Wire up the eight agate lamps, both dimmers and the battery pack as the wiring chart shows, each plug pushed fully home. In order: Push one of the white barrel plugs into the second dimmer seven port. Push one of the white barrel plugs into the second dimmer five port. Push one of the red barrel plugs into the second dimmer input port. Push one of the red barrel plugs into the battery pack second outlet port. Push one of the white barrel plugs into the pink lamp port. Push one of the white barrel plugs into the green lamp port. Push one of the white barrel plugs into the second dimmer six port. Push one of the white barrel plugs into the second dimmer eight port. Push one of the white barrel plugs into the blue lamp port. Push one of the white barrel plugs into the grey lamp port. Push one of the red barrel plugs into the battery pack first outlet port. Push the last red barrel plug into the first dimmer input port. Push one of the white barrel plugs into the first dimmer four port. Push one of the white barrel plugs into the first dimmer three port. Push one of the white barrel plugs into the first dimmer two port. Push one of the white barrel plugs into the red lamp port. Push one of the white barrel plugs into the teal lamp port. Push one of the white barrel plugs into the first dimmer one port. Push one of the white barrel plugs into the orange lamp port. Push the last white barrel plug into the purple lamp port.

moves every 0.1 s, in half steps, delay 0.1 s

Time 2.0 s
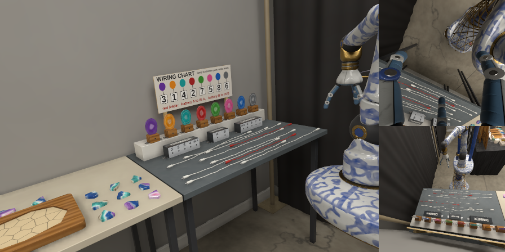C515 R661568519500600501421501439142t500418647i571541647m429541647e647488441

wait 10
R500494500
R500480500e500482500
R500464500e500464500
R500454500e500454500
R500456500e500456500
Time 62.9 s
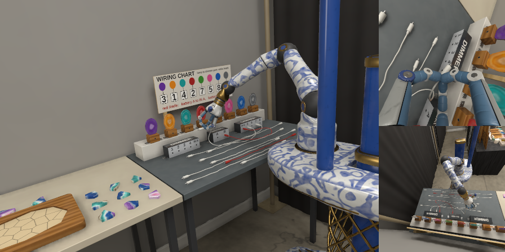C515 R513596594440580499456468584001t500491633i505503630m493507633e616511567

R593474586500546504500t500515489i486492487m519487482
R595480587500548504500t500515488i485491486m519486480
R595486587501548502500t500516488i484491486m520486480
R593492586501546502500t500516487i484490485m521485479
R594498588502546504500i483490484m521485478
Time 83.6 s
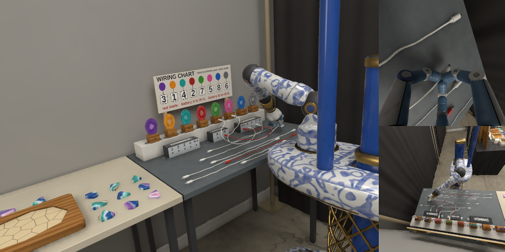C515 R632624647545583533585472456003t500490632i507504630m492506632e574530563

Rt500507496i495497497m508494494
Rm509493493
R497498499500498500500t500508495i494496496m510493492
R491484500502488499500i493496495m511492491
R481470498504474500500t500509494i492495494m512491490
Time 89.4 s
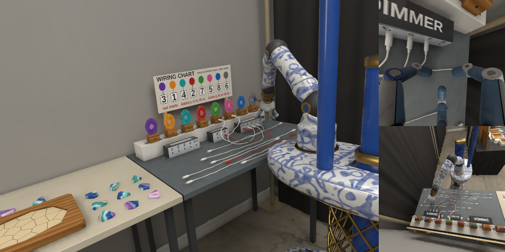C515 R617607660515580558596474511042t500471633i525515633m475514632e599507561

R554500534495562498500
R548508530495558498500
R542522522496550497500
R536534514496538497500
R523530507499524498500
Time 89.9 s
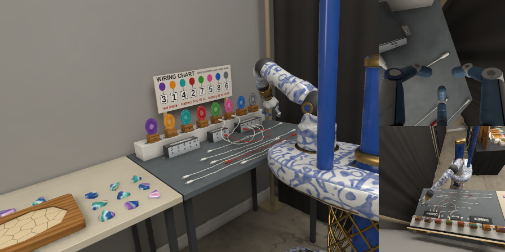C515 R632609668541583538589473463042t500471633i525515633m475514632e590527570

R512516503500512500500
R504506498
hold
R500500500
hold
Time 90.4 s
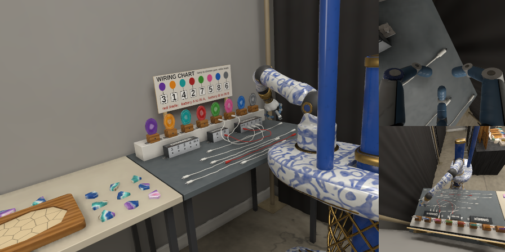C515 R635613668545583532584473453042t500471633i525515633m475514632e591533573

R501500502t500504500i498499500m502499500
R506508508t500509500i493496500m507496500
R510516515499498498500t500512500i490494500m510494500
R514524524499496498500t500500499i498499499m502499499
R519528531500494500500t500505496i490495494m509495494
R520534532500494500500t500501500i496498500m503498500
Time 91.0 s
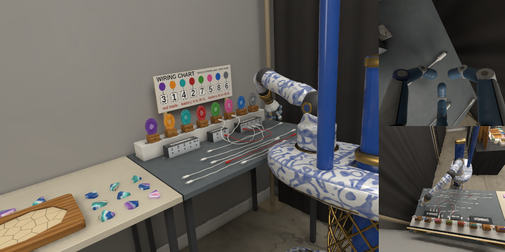C515 R637616671545583532584472454024t500481633i518510633m482510632e593538576

R518536529502494499500i498498502
R513534523t500502502i500500503m500500503
R511530517t500505497i493496495m507496496
R507528510500498500500t500501500i499500500m501500500
R505526506t500500501
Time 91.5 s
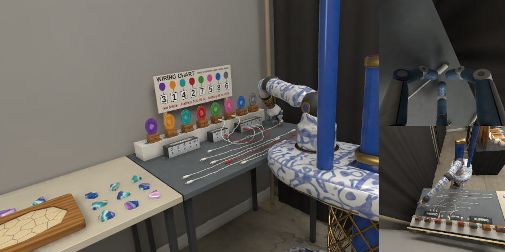C515 R641625678545583534586472457014t500484632i513508632m487508631e601549580

R502520504
R501512502
Rm499500501
hold
Rt500499500
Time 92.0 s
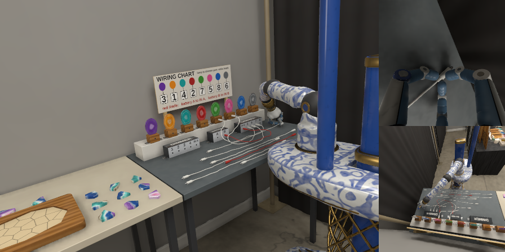C515 R642629679544583535586472458015t500485632i514508632m486508632e603553581

hold
R502506499t500502500i498498500m502499500
R502508499t500504501i496497500m504497500
R503512496t500504501m504497500
R503514496t500504501i496498500m504497500
R504516498t500504500i499500500m500499500
Rt500505500m499500500
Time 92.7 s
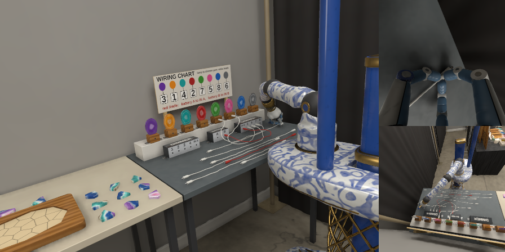C515 R642629679544583535586472458008t500489633i512506633m490506633e602553581

Rt500503497i494497496m505496496
hold
Rt500501498
R504508498i496498499
R504500498
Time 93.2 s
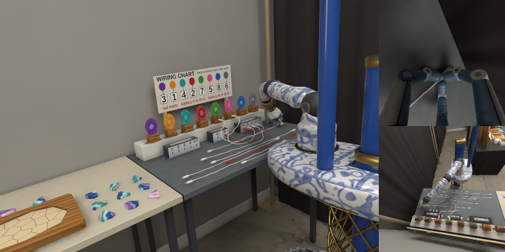C515 R642630679544583535586472458006t500490632i510505630m490507632e603553581

R502492499t500503498i498500501
R501482497i499500501
R496470497t500504497m505496496
R494464496t500505497i498498499m506495496
R496476495m506495495
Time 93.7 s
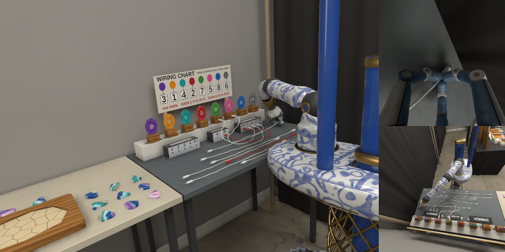C515 R642626679544583534586472458004t500490632i508505631m491506632e602550580

Rt500506496i497498498m507494495
Ri494497496m508495494
hold
R500500500t500507495i493497495m509494493
Rt500508495i494497496m510493492
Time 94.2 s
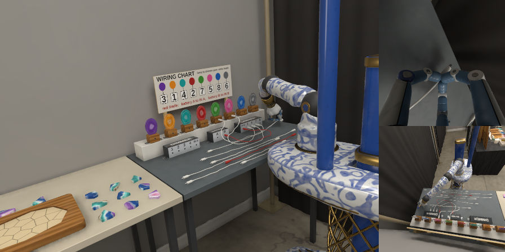C515 R641623678544583534586471458002t500491632i506503630m492506632e601547580

hold
R497488495503492501500t500509494i493496495m511492491
R490474489504480500500t500509494i492495494m512491490
R481460478504462500500
R471456467506448499500t500510493i491494493m513490489
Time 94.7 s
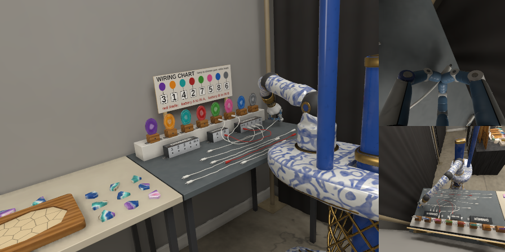C515 R640621677542582539589472463001t500491632i506503630m492507633e599542578

R467462460509442500500t500511492i490494492m514490488
R465476459509440500500t500512492m515490487
R465488459506440499500t500512491i489493491m515489486
R463496460507440501500t500513491i488493490m516489485
R461502465507440501500t500513490i487492489m517488484
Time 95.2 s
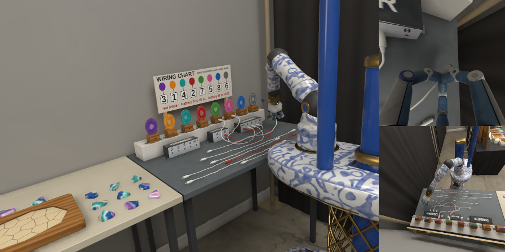C515 R631613668518578560595471509001t500491633i505503630m492507633e607514568

R465506474507438501500t500514490
R466516485506438504500t500514489i486491488m518487483
R468526498506438504500i485491487m519487482
R473534518508442503500t500515488i484491486m519487481
R481542534508448503500t500516487i484490485m520486480
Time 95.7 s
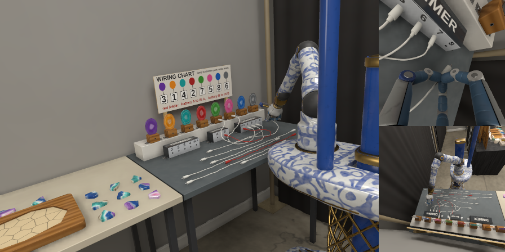C515 R620616663483574566577468556000t500492633i505503630m493506634e641513565

R492538533506462504500
R501528524504476505500t500517486i483490484m521486478
R503516512502488504500i482489483m522485477
R504510505
R503506501501498502500t500515489i485491487m519487482
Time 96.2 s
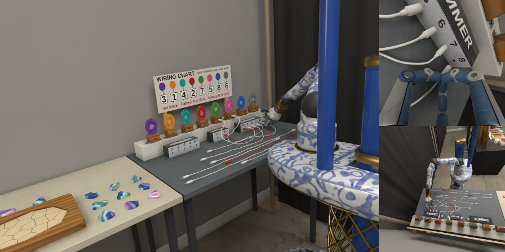C515 R616623669464570561557465574000t500492633i505503630m492506634e662534567

Rm518487482
hold
hold
R500500504496502497500
R498500510494504496500
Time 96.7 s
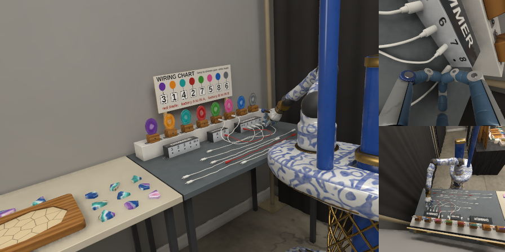C515 R617624669462570561557465575000t500492634i505504631m492507634e663536566

R493498512
R491500513
R490500511499500498500e493510508
R490498511e495510507
R494500510e492506506
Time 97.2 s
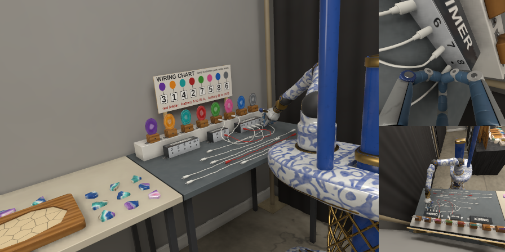C515 R615624672465572559557466575000t500492634i505504631m492507634e659536569

R492500511t500516487i484490485m520486480
R490500511t500517485i482489483m522485477
R491500513t500519483i481488480m524484474
R491500513t500520483i480488479m524484473
R489500514
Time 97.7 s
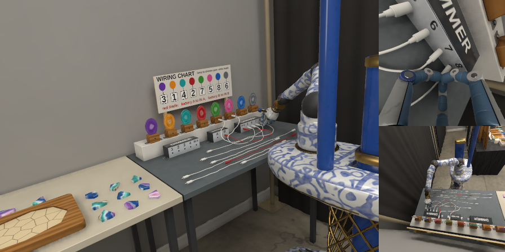C515 R614624674465573559557466575000t500492633i505503630m492507634e657537570

hold
hold
hold
R497500504t500519483i480488480
R498500501t500511490i488493488m516489482
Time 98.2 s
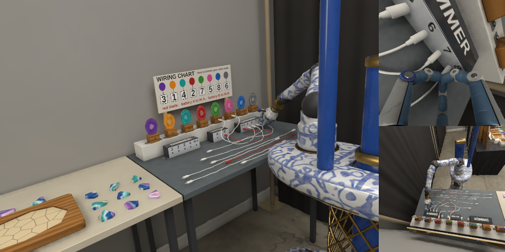C515 R613624674465573559557466575000t500492633i505504630m492507634e657538571

R502500495t500494497i505502498m498499494
R507496488t500482500i518510502m484507498
R516480474500498500500t500479502i521512503m481508500
R521460465500492500500t500480503i515509503
R520436459499480498500t500490501m494504501
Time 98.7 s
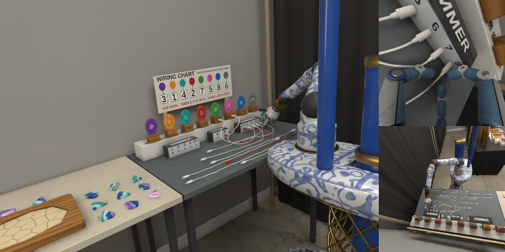C515 R615621671465572559556466575035t500474633i521512632m478512632e659535569

R510424451498466496500t500499499m499501500
R470434439498456496500t500503499
R429456428498450496500
R403470423498448496500
R395476422498448496500e498500501
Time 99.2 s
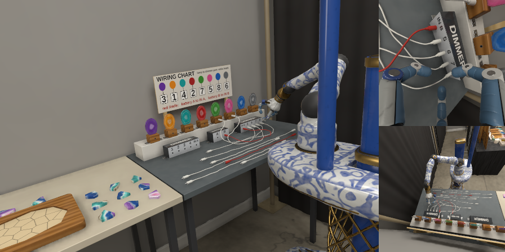C515 R608606655450575544527465590042t500470633i525515632m475514632e669529559

R394480423497450495500e489502510
R392484423497450495500
R391488422498450496500
R391492422498450496500
R391494422497450495500
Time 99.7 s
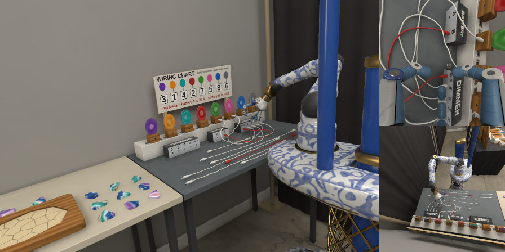C515 R579602634440578519484465592042t500471633i525515632m475514632e666528561

R391498422497452495500e453514536
R392502423497452495500
R394506423498452496500
R392508423498452496500
R392512423497452495500
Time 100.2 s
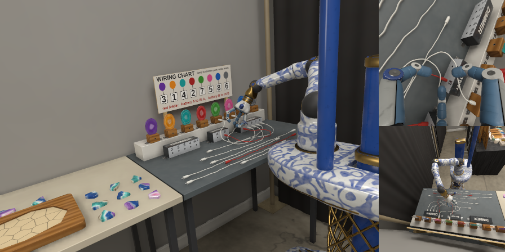C515 R551603613442581492444468577042t500471633i525515632m475514632e652530570

R394518427497450495500e406532539
R399526433498452496500e402542536
R422534453498464496500e416538525
R450538475501480497500e442536517
R476530492502490499500e471528509
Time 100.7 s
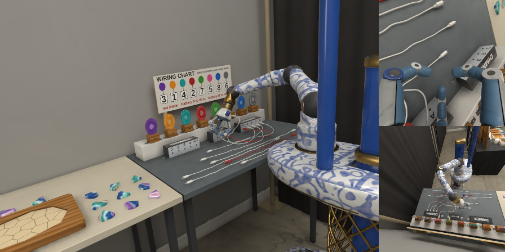C515 R526610596453583469418472550042t500471633i525515632m475514632e628538579

R490516498e487514504
R496506502e494502501
R498502501500500500500
hold
hold
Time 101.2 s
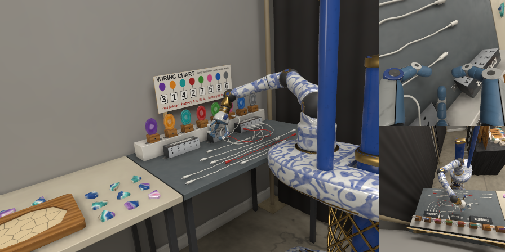C515 R524613596455583468416472547042t500471633i525515632m475514632e623542581

R495506494t500504499i498499500m502499500
R489514486t500509499i493496500m507496500
R482524477500502500500t500512500i490494500m510494500
R479530475t500500499i498499499m502499499
R479532475501502502500t500505496i491495494m509495494
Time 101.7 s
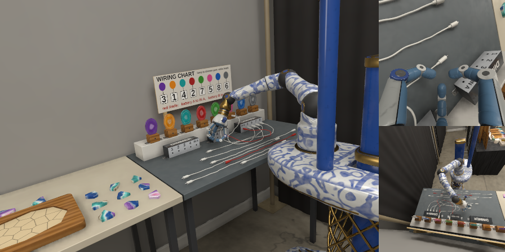C515 R521617592454583468417473548025t500480633i518511632m482510633e622542581

R480534476t500501500i497498500m504498500
R484532481500502500500m502499502
R488530488t500502502i500500503m500500503
R491526491t500502499i497498498m504498498
R496522495t500510494i487492491m514492490
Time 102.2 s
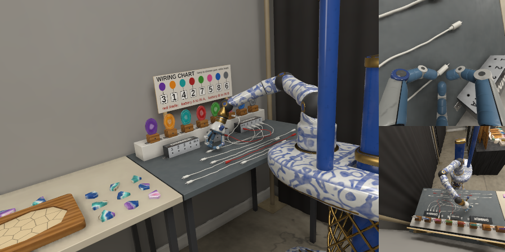C515 R517626588454583469417472549018t500482632i514509632m486508632e618545581

R499518498t500501500i498499500m502499499
R499512498t500505498i494497497m505497497
R499506498t500496504i506504505m493504505
Rm493504505
Rm491504506
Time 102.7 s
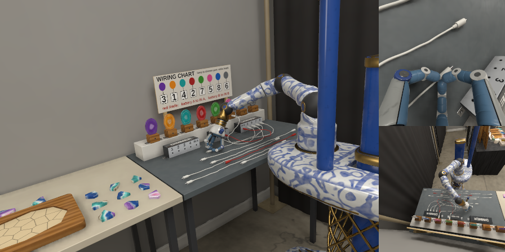C515 R516629587454583469417472549007t500486631i510506630m492505629e617547582

Rm493503505
Rt500503500i498499500m501499501
R500506500t500506500i496497500m504497500
R500510500
R500512500t500505500i496497500m504497500
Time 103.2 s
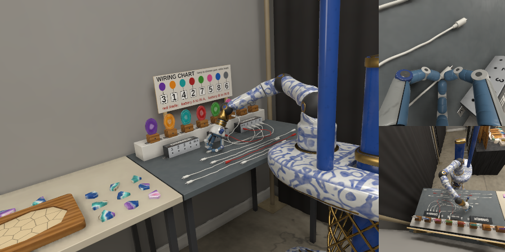C515 R516629587454583470417472549009t500488632i511507632m490507633e617547582

R500514500t500499500i500499500m504497500
Rt500503498i496497497m503497497
Rm504497496
Ri494497497
R497512499i495497498m503496497
R497506499i496498499
R497498499
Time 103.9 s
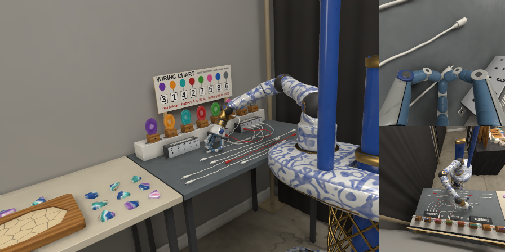C515 R517629587454583470417472549006t500490632i510506631m492507632e617547582

R499490498
R500480500t500503498i498499500e509498500
R504470503t500504498i497498499m505496497
R507468505t500505497i497498498m506496496
R506476504i496497497m506495495
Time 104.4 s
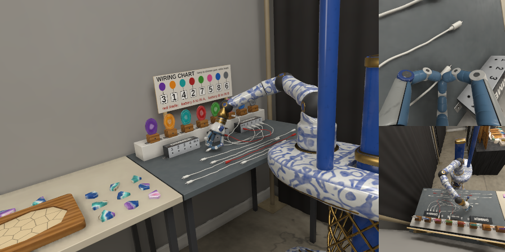C515 R517625587454583469417472549004t500490633i508505630m492506632e618546582

Rt500506496i495497497m507495494
Rt500506496m508494494
Ri495497497m509493493
R500498500t500507496
R504482505498506501500t500508495i494497496m510492492
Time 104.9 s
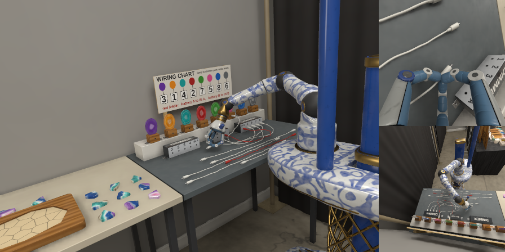C515 R517623588454583469417472549001t500490632i506503629m492506633e619545581

R512462512498512501500t500509494i493496495m511492491
R527440523501520502500m512491490
R541426538501528502500t500510493i492495494
R561428557501538502500i491495493m513490489
R575440573499546503500t500511493m514490488e576450470
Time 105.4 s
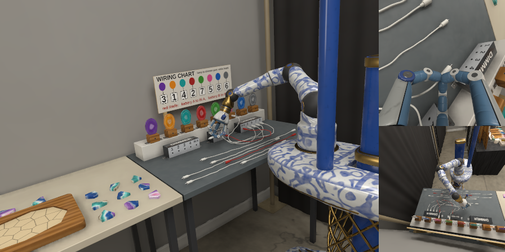C515 R524609594448582478428471563001t500491633i505503630m492506633e626535579

R586448581499548503500t500512492i490494492m515490487e577458467
R587454584499548503500t500512491i489494491m516489486e568460465
R588458586501548502500t500513490i488493490m516488485e558460463
R588462586502548504500m517488484
R591466587502548504500t500514490i487492489
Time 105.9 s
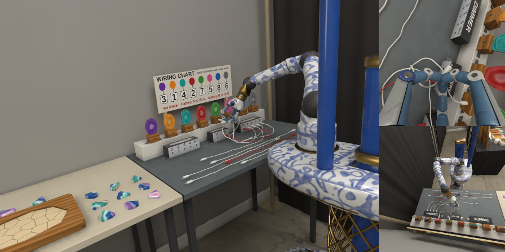C515 R547596617441581503462470587001t500491633i505503630m492507633e645523570

R591472587501550502500t500514489i487492488m518487483
R592480589501550502500i486491488m519487482
R590486590501548502500t500515488i485491487m520486481e517486481
R593494591501548502500t500516487i485491486m520486480
R593500591501548502500i484490485m521486479
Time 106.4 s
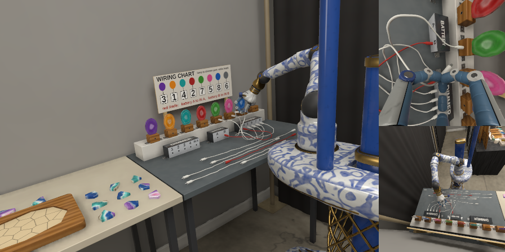C515 R571591641446579528504469595000t500492633i505503630m493507634e652516562

R591504592501548502500t500517486i483490484m521485478
R586510591501550502500m522485477
R568524589503548501500t500518485i482489483
R546538586503542501500i482489482m523484476
R517548572503532501500t500519484i481489481m524484474e458534538
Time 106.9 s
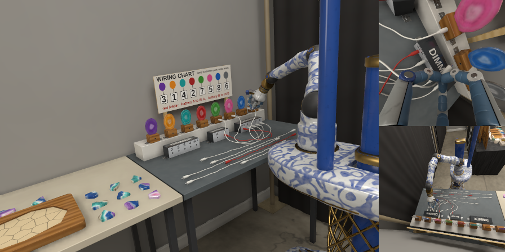C515 R593594665461578549544470584000t500492633i505503630m493507634e650517564

R497548555502522499500
R490536534502514499500t500520483i480488480m525483473
R491524518502508499500
R495512509
Rt500517486i483490484m522485478
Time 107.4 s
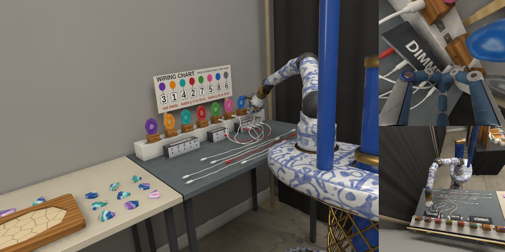C515 R594603676468578554557470577000t500492634i505504631m493507634e641524572

Rt500515488i485491487m519486481
hold
hold
R491500504
R485500510
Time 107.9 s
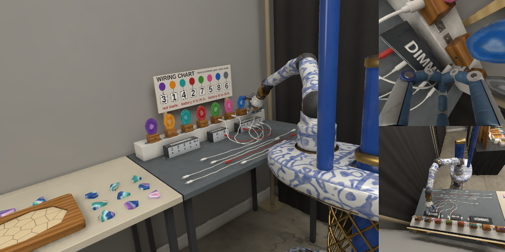C515 R593603677468577555557470577000t500492634i505503631m493507635e641525572

R486500511
R488500512
R491498513
R490500511
R492500511
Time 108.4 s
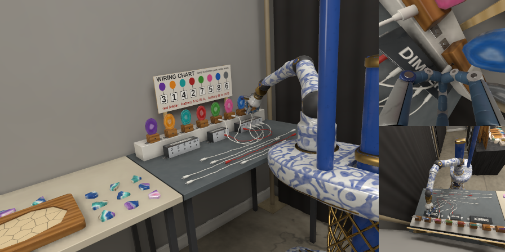C515 R590603680468578554557470577000t500492634i505503631m493507635e637527574

R492500511t500516486i485490485m521486479
R490500511t500518485i483489483m523485476
R488500512t500520483i481488480m524484473
R489500514t500520482i480488479m525483472
R489500514502500499500
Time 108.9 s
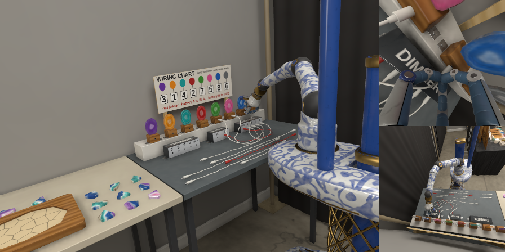C515 R589603681468578554557470577000t500492634i505503631m492506635e636529575

R491500509
hold
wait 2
R493500503t500517485i483490483m522485476
R496500500t500503493i497497493m508493488
R500500496t500487499i514507501m490504497
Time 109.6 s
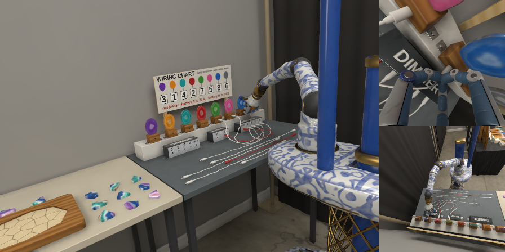C515 R589603682469578555557469576000t500492634i505503631m492506635e635529575

R505498487t500481501i520511503m483508499
R515482475t500479503m482509501
R522468463500496500500t500489501m489506501
R531460445500484500500t500497499
R527460427497472499500m499500500
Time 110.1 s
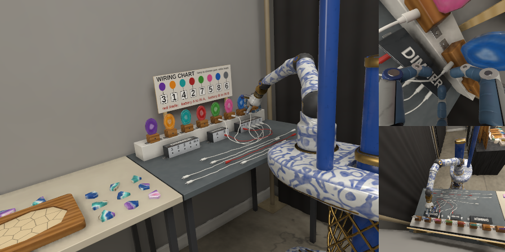C515 R591600677468577555556469577040t500470634i523513633m476514632e639523572

R494476410497460499500e572480461
R453494398499454498500t500501500e554490469
R430506396499454498500e534494479
R421510396496454497500e521498488
R419512397496456497500e513502496
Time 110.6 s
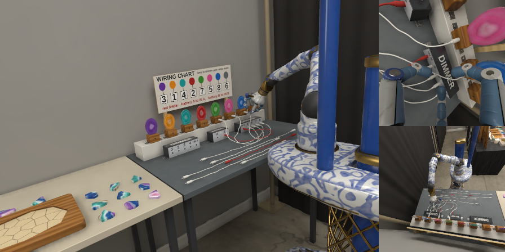C515 R586596653454578542527467590041t500471633i525514633m475514632e653517562

R420512399497456499500e508504498
R420510399497456499500e502508504
R420510399497456499500
R417512398499454498500
R417512398499454498500
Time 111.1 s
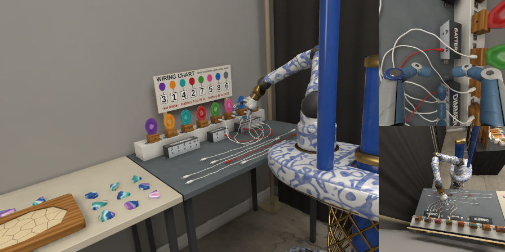C515 R564599626444580521491468594041t500471633i525514633m475514632e653516562

R418512400499456498500
R420512399497456499500e470518526
R420512399496456497500e463520529
R421510401498458496500e454520529
R419510401499458498500
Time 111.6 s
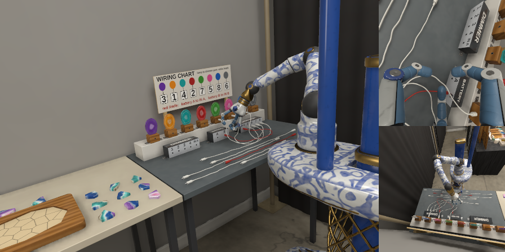C515 R543602599442581498454469583041t500471633i525514633m475514632e646519567

R418512400499458498500
R418518404499456498500
R422526413499456498500
R438534441499466498500
R459540471499480498500
